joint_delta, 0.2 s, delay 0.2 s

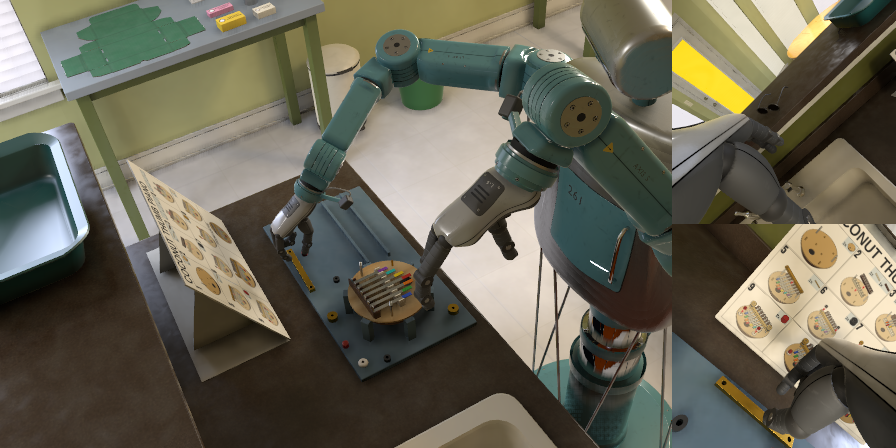R joints 103 53 -116 86 68 -42 48, 602 -344 71, 0 0 -100, 100 -3 0, 12, tips 15 28 125, 15 65 126, 6 43 74. L joints 127 20 -56 45 63 -108 19, 564 240 525, 0 0 -100, -100 0 0, 96, tips 15 12 123, 21 -106 124, 4 -106 125. Torso joints 353. Base. Camera 876 701 1137, -25 -69 -68, -89 44 -13

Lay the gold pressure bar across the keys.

R490498499497488507510501t500500500i500501500m500500500 B500500500
